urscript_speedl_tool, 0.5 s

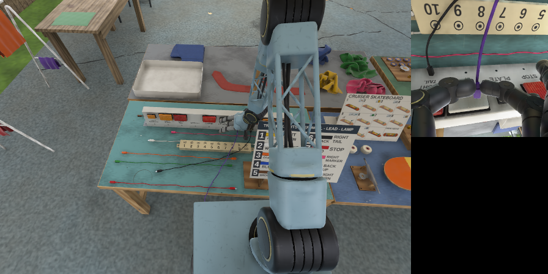R 185 922 671, -16 93 34, -98 -18 3, 4, tips 0 -17 158, 30 94 177, 0 10 161, -30 95 177. Base. Head -2 57. Camera 1909, 0 83 55, 100 0 0

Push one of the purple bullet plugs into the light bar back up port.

speedl(in_tool([0.021, -0.053, 0.180, 0.01, -0.02, 0.06]), a=5)
rq_move(255)
set_thumb([0.000, 0.007, -0.004])
set_index([0.000, 0.000, 0.000])
set_middle([0.000, -0.013, -0.008])
set_ring([0.000, 0.000, 0.000])
set_base([0.000, 0.000, 0.000])
set_head([0.00, 0.00])
